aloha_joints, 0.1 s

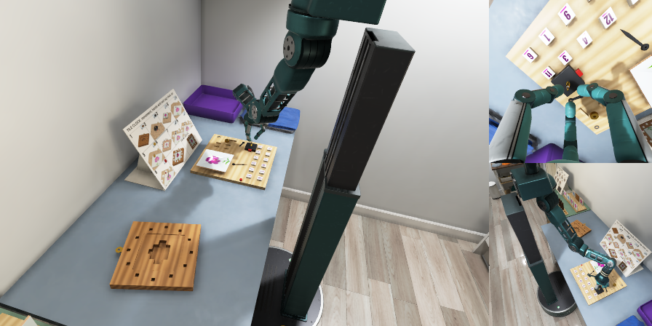R joints 58 27 62 -39 -99 -78, 252 -399 89, 0 0 -100, 96 30 0, 26, tips 0 -21 152, 19 11 152, -18 11 152. Torso joints 793. Base. Camera 88 841 857, 12 -79 -60, -97 -21 9
[1.006, 0.476, 1.075, -0.678, -1.726, -1.356, 0.18, 0.000, -0.021, 0.152, 0.019, 0.011, 0.152, -0.018, 0.011, 0.152, 0.793, 0.000, 0.000, 0.000]

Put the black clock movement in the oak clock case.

[1.012, 0.482, 1.030, -0.676, -1.693, -1.335, 0.14, 0.000, -0.017, 0.152, 0.015, 0.009, 0.152, -0.014, 0.009, 0.152, 0.792, 0.000, 0.000, 0.000]
